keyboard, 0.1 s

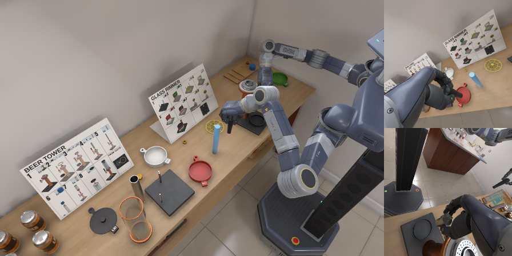R 393 943 1067, 1 100 0, -2 0 -100, 27, tips 15 25 125, 24 67 126, 7 67 126, -10 40 66, -21 39 59. L 164 816 743, 0 100 0, 87 0 -50, 15, tips 15 -31 124, 24 -60 124, 5 -61 125, -10 -43 56, -22 -42 51. Base. Camera 1196, 0 76 65, 100 0 0

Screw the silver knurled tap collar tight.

R> e3 x14 thumb 1 0 -1 index 0 2 0 middle 0 3 -1 ring 0 0 -1 L> d1 x14
